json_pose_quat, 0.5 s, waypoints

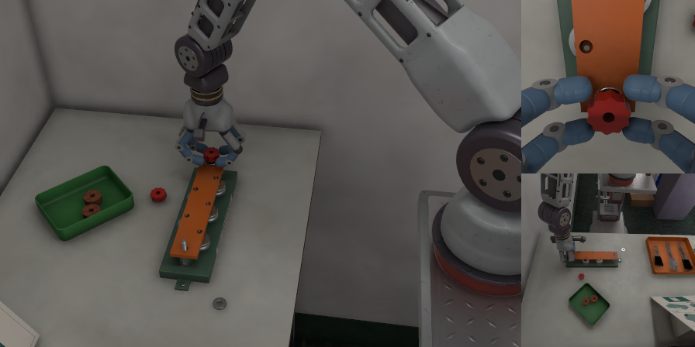R 713 -285 68, 0 1 -100, 100 3 0, 21, tips 18 -18 131, 18 18 131, -18 18 131, -18 -19 131. Base. Camera 441 735 972, 13 -73 -67, -99 -16 -2
{"arm": {"position": [0.713, -0.285, 0.068], "rotation": [0.001, -0.698, -0.716, -0.003], "gripper": 0.021, "thumb": [0.018, -0.018, 0.131], "index": [0.018, 0.018, 0.131], "middle": [-0.018, 0.018, 0.131], "ring": [-0.018, -0.019, 0.131]}, "base": [0.000, 0.000, 0.000]}

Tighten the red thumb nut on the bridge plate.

{"arm": {"position": [0.713, -0.286, 0.068], "rotation": [0.002, -0.167, -0.986, -0.002], "thumb": [0.018, -0.019, 0.131], "index": [0.018, 0.019, 0.131]}}
